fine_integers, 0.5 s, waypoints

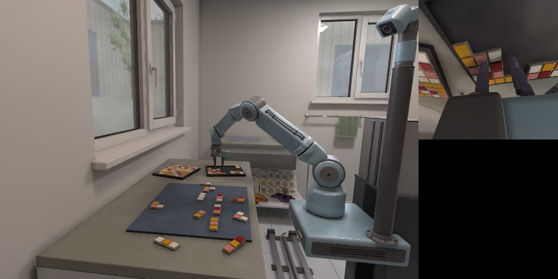R 557 -329 39, 0 0 -100, -99 -17 0, 32. Base. Camera 413 978 386, 14 -98 -15, -99 -14 1
55687,-32892,3950,-23959,20249,31,3173,0,0,0

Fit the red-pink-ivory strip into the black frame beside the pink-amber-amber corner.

54907,-25263,6459,-23753,20472,30,3161,-3,-11,1
